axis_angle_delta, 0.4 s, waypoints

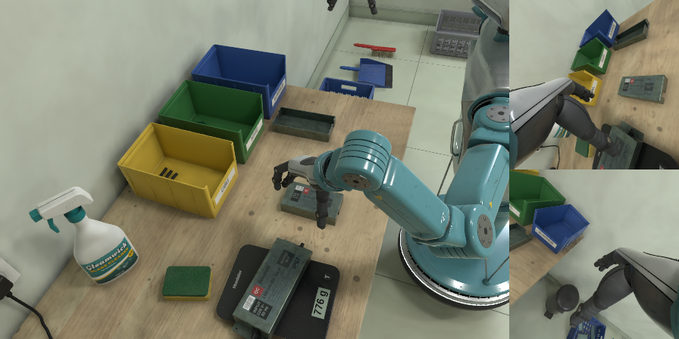R 521 -44 1121, 0 0 -100, 100 0 0, 96, tips 15 -12 123, 21 106 124, 4 106 125. L 458 577 1065, 14 18 -97, -84 54 -2, 96, tips 15 12 123, 21 -104 125, 4 -106 126. Camera 303 1004 1697, 33 -57 -76, -92 -39 -10

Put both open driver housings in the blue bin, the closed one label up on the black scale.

right position: 0.0 0.0 0.0
left position: -0.2 -5.8 -3.3; rotation: 0.05 -0.07 -1.00 28.7; thumb: 0.0 0.1 0.0; index: 0.0 -0.2 0.0; middle: 0.0 0.1 0.0
